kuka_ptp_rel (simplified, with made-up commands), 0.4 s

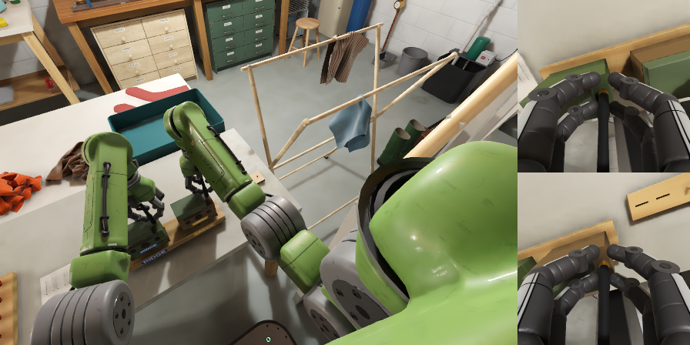R joints -8 0 76 33 126 140 -118, 554 -135 1010, 1 0 -100, -31 -95 -1, 6, tips 19 -11 146, 18 11 146, -18 13 148, -18 -14 147. L joints -19 7 79 17 46 -129 138, 553 36 1008, 0 0 -100, -31 -95 0, 7, tips 18 11 147, 18 -11 147, -18 -13 147, -18 14 147. Torso joints 782. Base. Camera 98 -41 1623, 52 -34 -78, -54 -84 0

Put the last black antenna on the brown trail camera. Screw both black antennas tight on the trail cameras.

R: PTP_REL {A1 1.02, A2 -2.06, A3 -1.35, A4 5.90, A5 -4.26, A6 5.24, A7 40.58}
R: GRIP(6.7)
R: SET_middle({middle_x 0.0, middle_y -2.1, middle_z -1.1})
R: SET_ring({ring_x 0.0, ring_y 1.4, ring_z -0.7})
L: PTP_REL {A1 -1.51, A2 -1.55, A3 -3.28, A4 8.31, A5 4.12, A6 -6.00, A7 -40.07}
L: GRIP(7.0)
L: SET_middle({middle_x 0.0, middle_y 1.4, middle_z -1.0})
L: SET_ring({ring_x 0.0, ring_y -1.0, ring_z 0.1})
SET_torso({t1 -3.4})
